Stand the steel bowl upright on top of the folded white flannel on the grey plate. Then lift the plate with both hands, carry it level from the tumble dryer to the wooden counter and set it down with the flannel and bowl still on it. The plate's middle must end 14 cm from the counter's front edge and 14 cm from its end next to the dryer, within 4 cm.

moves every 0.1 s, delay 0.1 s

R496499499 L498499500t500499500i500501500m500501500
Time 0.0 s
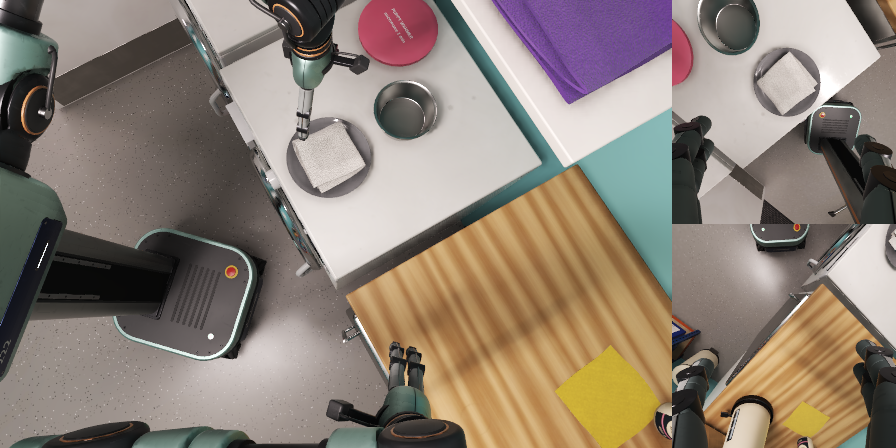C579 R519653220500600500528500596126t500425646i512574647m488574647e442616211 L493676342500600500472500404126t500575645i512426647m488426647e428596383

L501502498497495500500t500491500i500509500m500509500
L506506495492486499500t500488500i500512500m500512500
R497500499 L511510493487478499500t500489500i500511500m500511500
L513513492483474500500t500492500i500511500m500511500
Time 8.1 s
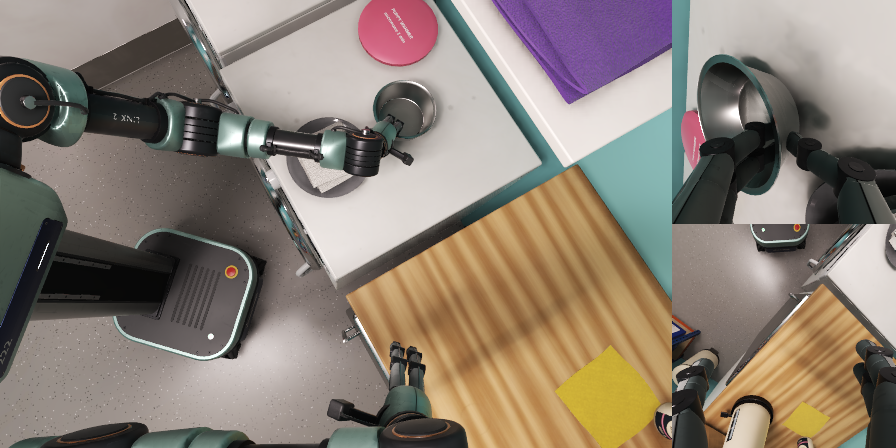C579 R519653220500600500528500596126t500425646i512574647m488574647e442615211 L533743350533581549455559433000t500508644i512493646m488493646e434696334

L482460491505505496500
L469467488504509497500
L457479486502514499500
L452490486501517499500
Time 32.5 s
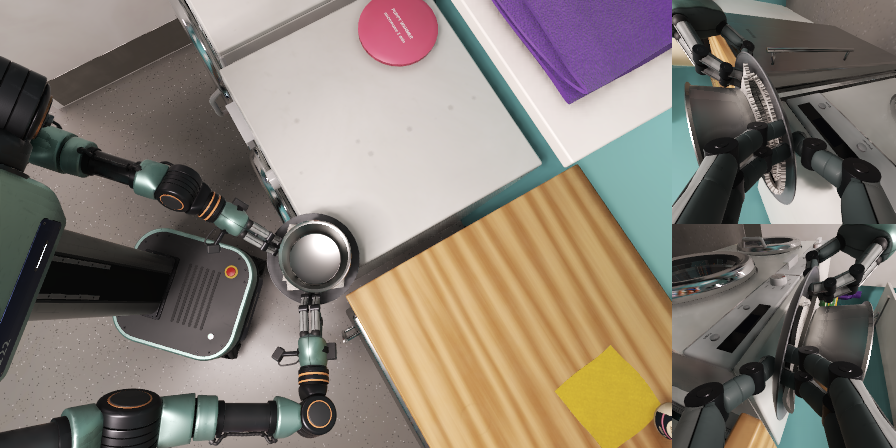C579 R489739257497534594483407533000t500486645i512503646m488499645e418686206 L469739284575551458462585536000t500513645i512495647m488500645e351692331

R502491496 L502491497502502499500
R505485492500501498500 L507485494503504498500
R510483487499504497500 L516484492503507499500
R515486484498507498500 L524486490502510500500
R520487483496510499500 L531487490502512500500
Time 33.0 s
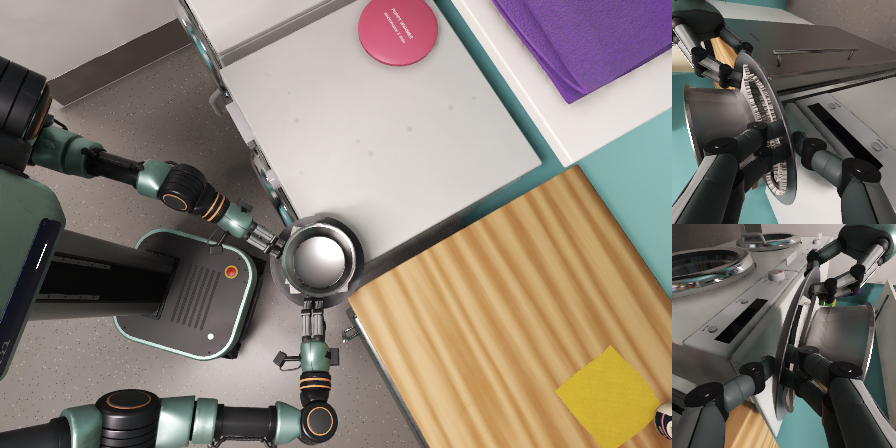C579 R491735254499535594482408534000t500486645i512503646m488499645e416688205 L472735282574551457464585539000t500513645i512495647m488500645e355695331

R521489483494512499500 L534490490502513500500
R521491483494513499500 L536491491502513500500
R521492484494514500500 L537493491502512500500
R521494485495514500500 L537495491502512500500
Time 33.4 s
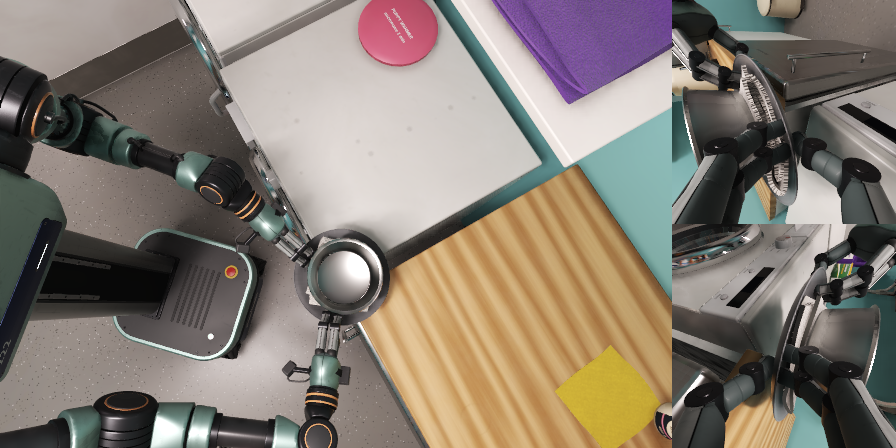C579 R501731246516542589489411544000t500485645i512503646m488498645e414689204 L488730277564552444473584547000t500513645i512494647m488500645e376702338

R522496485494513500500 L538497490503512500500
R524497486494513500500 L540497490503512500500
R525497487494513500500 L540498490502512500500
R524498488494514501500 L540498491502512500500
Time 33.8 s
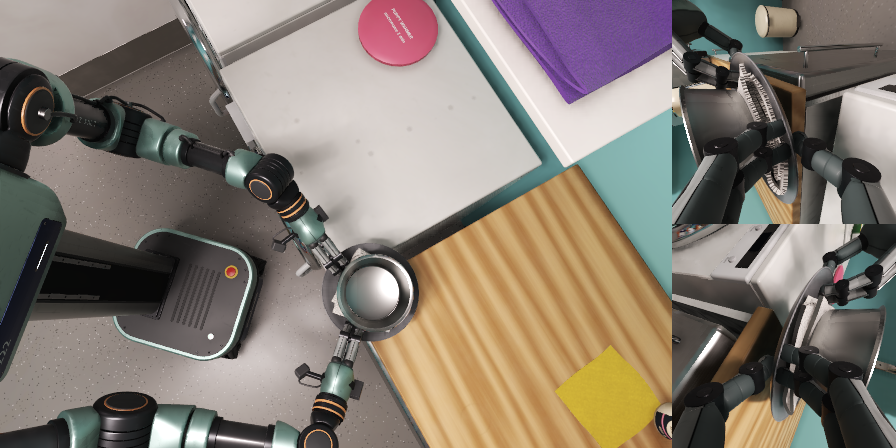C579 R512729240533549581500415552000t500485645i512503646m488498645e415689204 L505730272553554435481583553000t500513645i512495647m488500645e399705337

R524497489494514501500 L541498490503512499500
R524497489496514501500 L540498490503512499500
R523498489498514500500 L540498490502513499500
R521499490498513499500 L538500490501513499500
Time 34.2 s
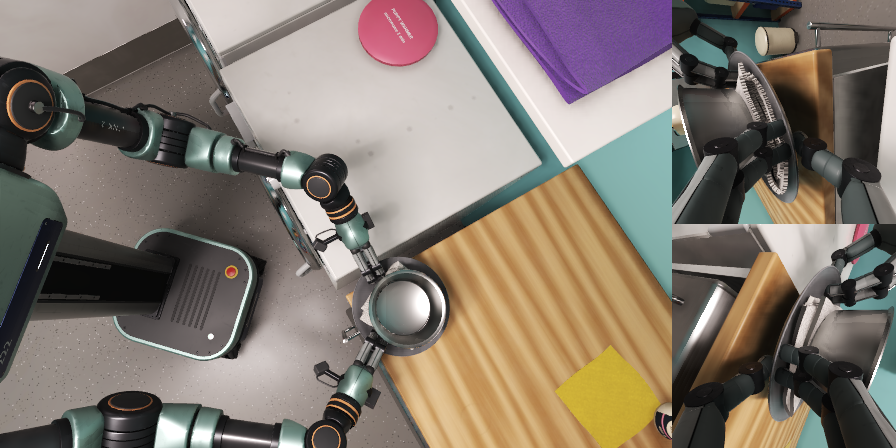C579 R524730235547555568514419556000t500485646i512503646m488498645e417687205 L523730268541555427491581557000t500513646i512495647m488500645e422702330

R520501492499513499500 L537502491501512499500
R517504494500511500500 L530504493501509500500
R512506496500509500500 L522505495501507500500
R509507497500507500500 L517507496501505500500
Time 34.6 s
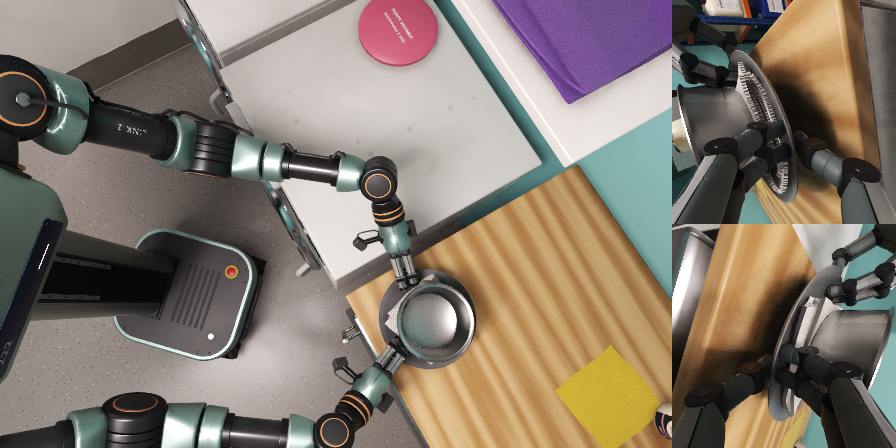C579 R534731231559556558524419553000t500484646i512503646m488498645e421683205 L540731264528555421501582558000t500514646i512495647m488500645e444692321

R507506497501507502500 L513506497501503502500
R503504498504507504500 L507504498500498506500
R499503499506507505500 L501503499498494509500
R497501499505507505500 L498502500498494508500
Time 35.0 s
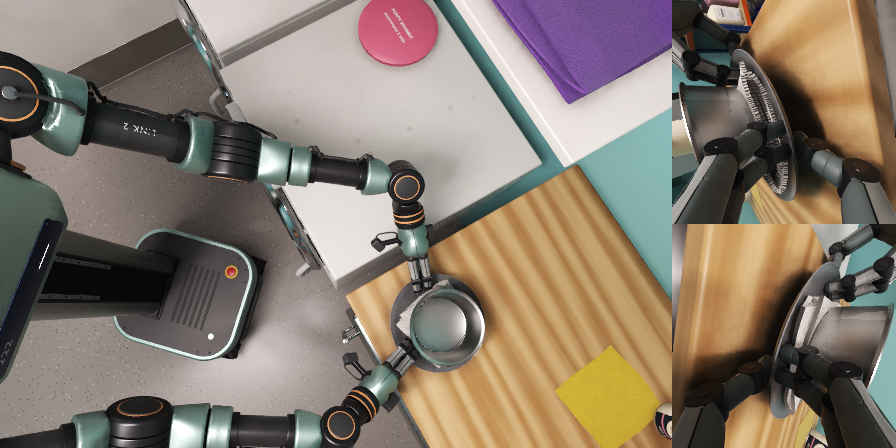C579 R538734230563556554531418548000t500484646i512502646m488498645e424680204 L546734263522556420500582557000t500513646i512495647m488500645e456681317

R497500499504505504500 L498500500499495507500
R497500499503503503500 L498500500500496505500
R498500499502503502500 L499500500500498503500
L499500500500499501500
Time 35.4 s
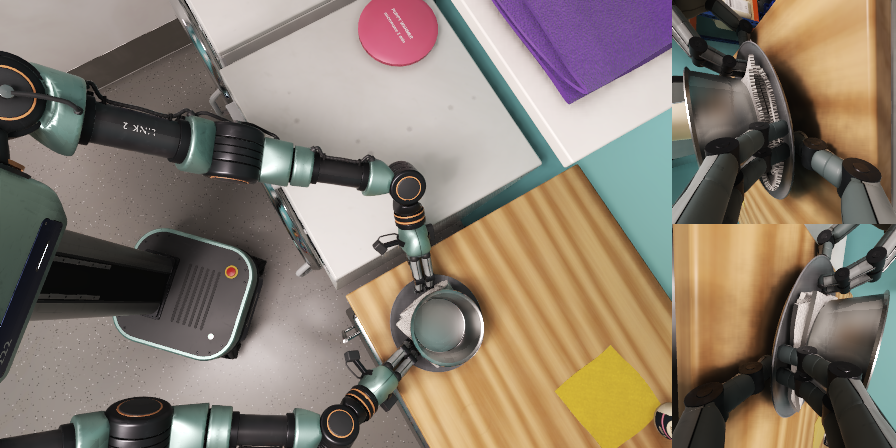C579 R538736230564556553541417538000t500485646i512501645m488499645e424679204 L546736263522556420485583554000t500513646i512497646m488499646e457680316

R498498499500500501500
hold
R498498499500500500500
L497498500
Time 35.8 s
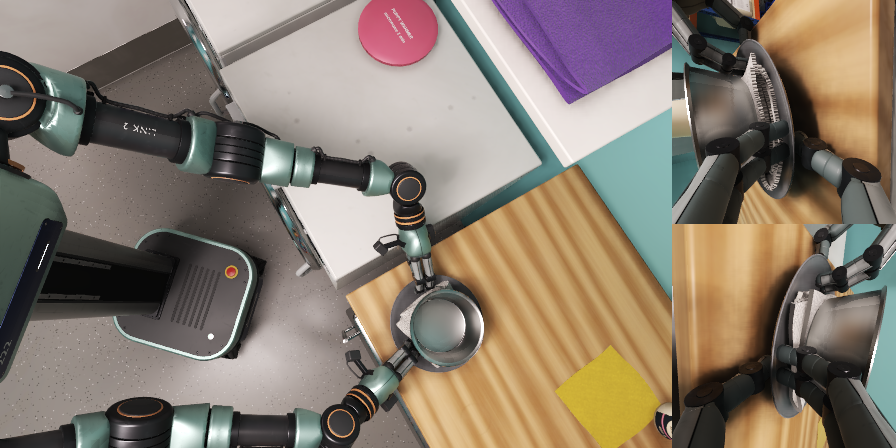C579 R538736230564556553543417537000t500485646i512501645m488499645e425679204 L546736263522556420483583553000t500513646i512497646m488499646e457679316

hold
hold
hold
R498499500t500522489i500488494m500488493 Lt500478489i500515492m500513493
Rt500507495i500505499m500506499 Lt500494496i500497498m500495499
